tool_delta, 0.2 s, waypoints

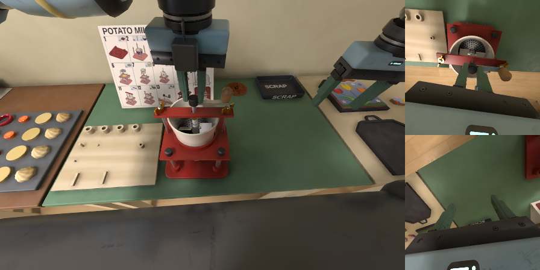R 326 228 248, 1 100 0, -99 1 11, 81. L -19 189 227, 0 100 -1, 99 0 -11, 21. Base. Head -4 56. Camera 452, 0 83 55, 100 0 0

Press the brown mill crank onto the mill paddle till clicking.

R500500500 L500500502500500500479 E500499
